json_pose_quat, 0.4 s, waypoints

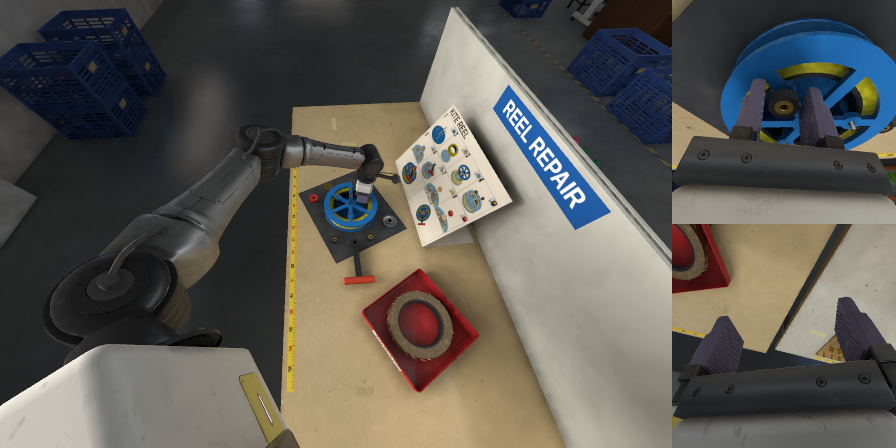R 400 -340 361, 0 0 -100, 0 -100 0, 94. L 591 393 68, 0 0 -100, -78 -63 0, 36. Head 52 60. Camera 200 53 742, 30 39 -87, 79 -61 0
{"right": {"position": [0.400, -0.340, 0.361], "rotation": [0.000, 1.000, 0.000, 0.000], "gripper": 0.094}, "left": {"position": [0.591, 0.393, 0.068], "rotation": [0.001, 0.902, -0.433, 0.000], "gripper": 0.036}, "head": [0.916, 1.054]}

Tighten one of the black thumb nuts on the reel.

{"left": {"position": [0.592, 0.393, 0.067], "rotation": [0.001, 0.902, -0.432, 0.000], "gripper": 0.000}, "head": [0.913, 1.053]}
